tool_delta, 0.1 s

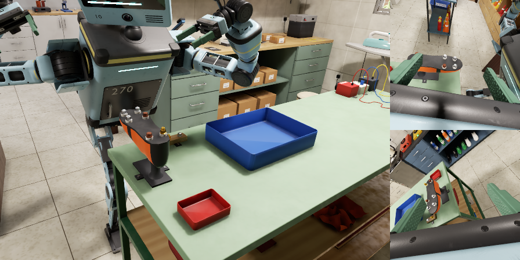R -533 172 900, 55 51 -66, -83 40 -38, 110. L -17 164 959, -80 44 -41, -45 0 89, 110. Base. Camera 1354, 2 45 89, 100 -4 0

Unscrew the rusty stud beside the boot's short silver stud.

R500500499 L500501500 B524477488
